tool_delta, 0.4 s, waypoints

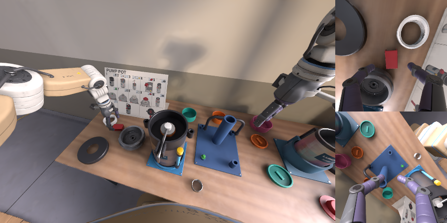R 291 266 213, -1 100 0, -87 0 -49, 28, tips 0 -23 146, 0 22 147. L -309 526 405, 0 100 0, 1 0 100, 76, tips 0 47 146, 0 -46 147. Base. Camera 594, 0 73 68, 100 0 0

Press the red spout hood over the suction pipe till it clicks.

R500500500500500500501t500501500i500499500 L500500537500500500461t500478500i500520500 B500500500
